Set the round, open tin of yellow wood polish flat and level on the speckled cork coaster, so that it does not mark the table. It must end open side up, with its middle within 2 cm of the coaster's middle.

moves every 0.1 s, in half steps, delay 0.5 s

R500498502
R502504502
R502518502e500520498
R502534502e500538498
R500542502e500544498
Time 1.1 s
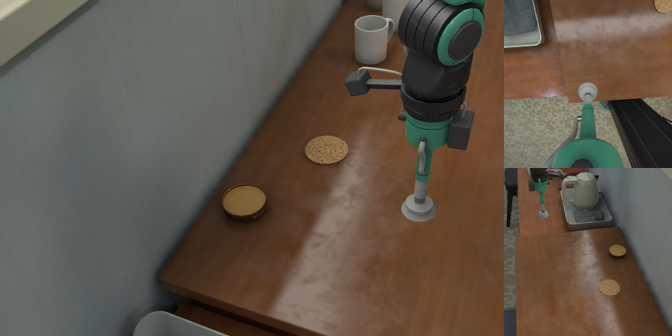C542 R542642381500600500543500590040e572501400

R500540500e500542498
R500530500e502534500
R502514502e502520500
R502502502
hold
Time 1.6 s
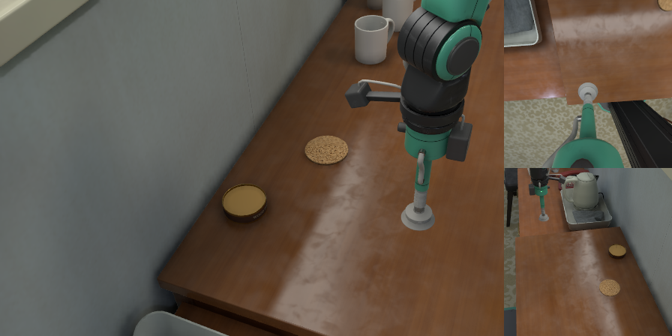C542 R542649381500600500543500590040e572508399

hold
hold
R483502517
R461506535
R444510550500500502500
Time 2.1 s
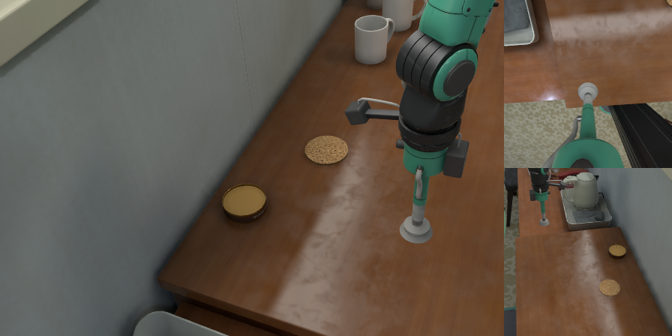C542 R542653381500600500543500590040e572512400

R433512560
R428512565
R428512565500500502500
R430514565
R430516565
R430516563501500504500
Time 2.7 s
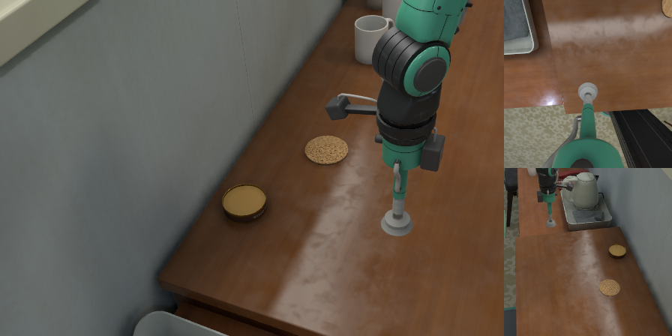C542 R532655389500600500543500590040e566516406

R430516563
R432518563
R430520563
R431524561
R433526560501500504500
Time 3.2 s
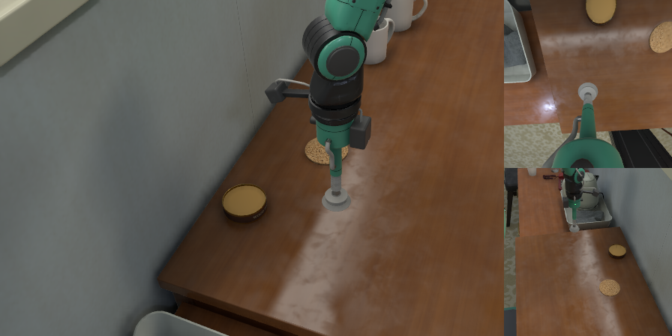C542 R512659407499600500543501590040e556525418

R435532560
R437536558
R449540545
R463540533501500504500
R479534520
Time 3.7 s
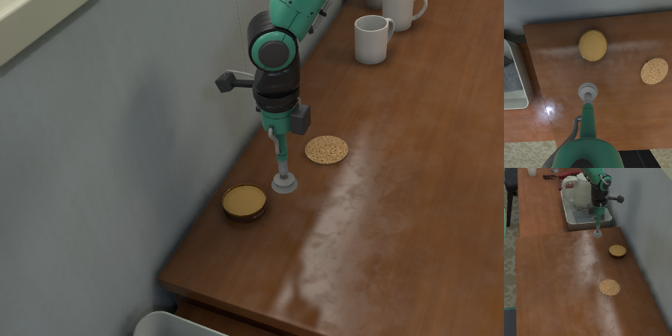C542 R492666424498600500543501590040e549541428

R491524508
R496512503
hold
hold
hold
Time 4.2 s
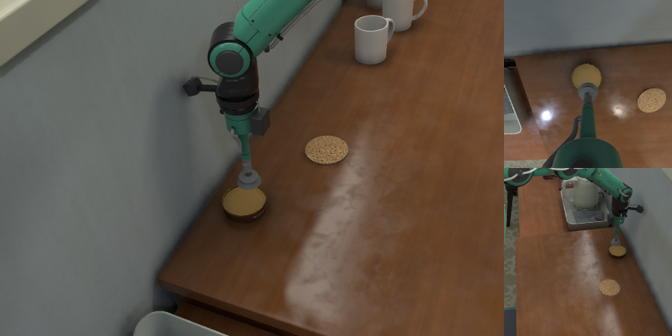C542 R478677437497600500543502591040e546563434

hold
hold
R504496501
hold
hold
R502498500
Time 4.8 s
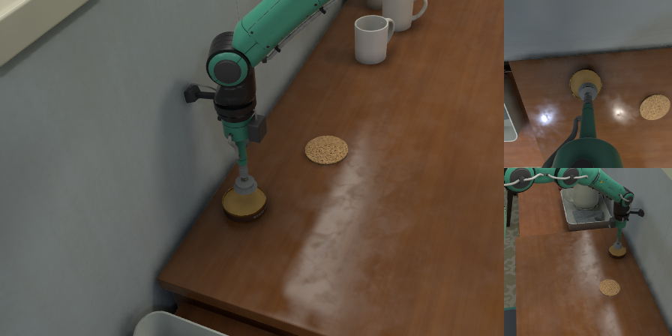C542 R477679437496600500542502591040e546566434

hold
R502500500500500500460
R502514498
R501530496
R504538497
R502534498
R500522500
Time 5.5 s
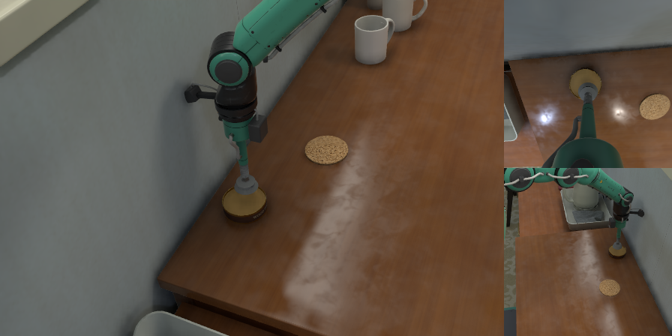C542 R477679437496600500542502591040e546565434

R500512500
hold
hold
R502494502
R505480503
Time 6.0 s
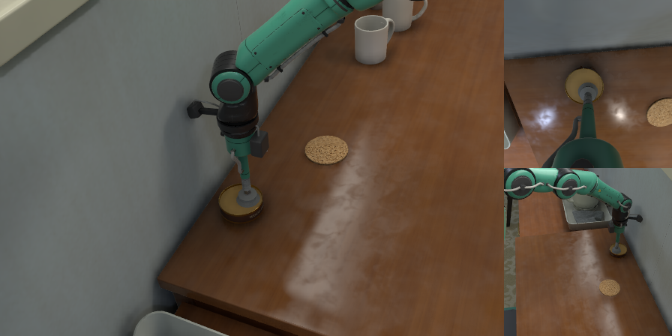C542 R477688436497600500542501591000e548577433

R507458507
R514444512500500500500
R522450519501500496500
R526466522
R519482515
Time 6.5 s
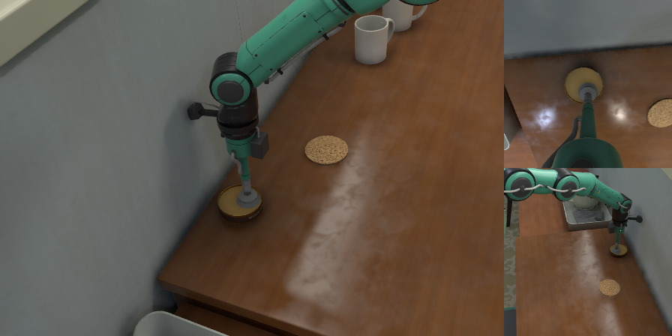C542 R478686436497600500543501590000e547574433

hold
hold
R500498500500500500500
hold
hold
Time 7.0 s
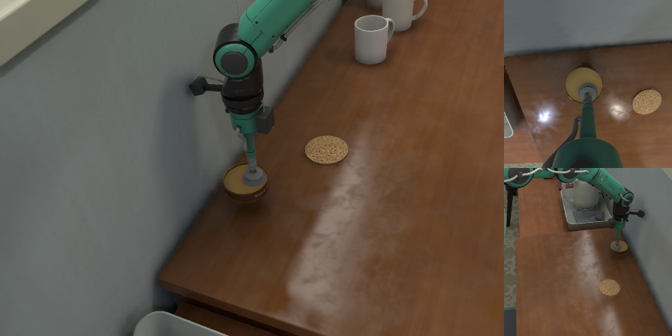C542 R482676440498600500543500590000e546558436

R521498515
R540498532
R557496547500500500500
R568496555
R575498560500500498500
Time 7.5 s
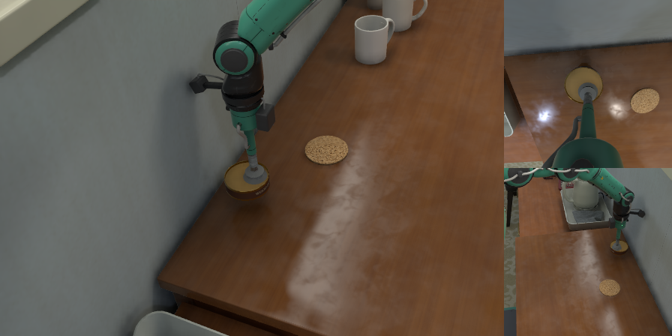C542 R482676440499600501543500590000e546559436

R575498558
R573498558
R573498558
R571500557
R568506553500500498500
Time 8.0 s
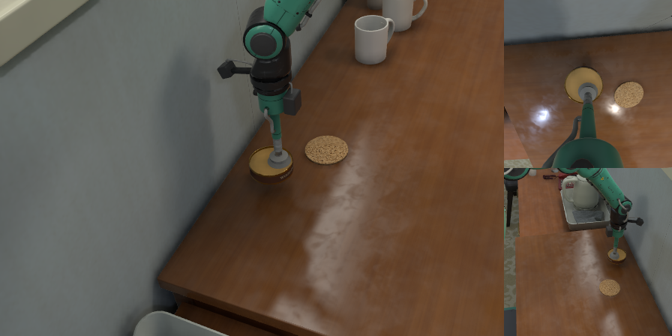C542 R498676453499600500543500590000e550547444

R554520541
R535534528
R519538515
R507534505
R502522502
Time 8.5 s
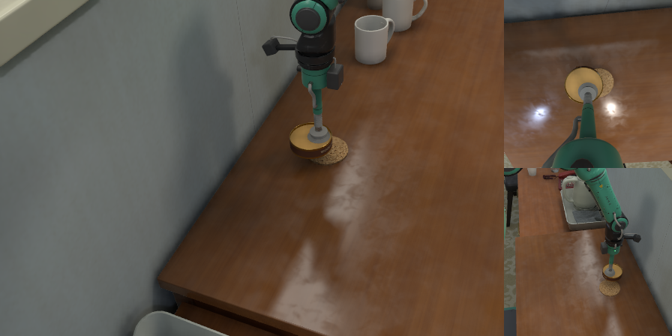C542 R517677469500600500543500590000e556540455

R502512500
R502506500
hold
hold
R502504500500500498530
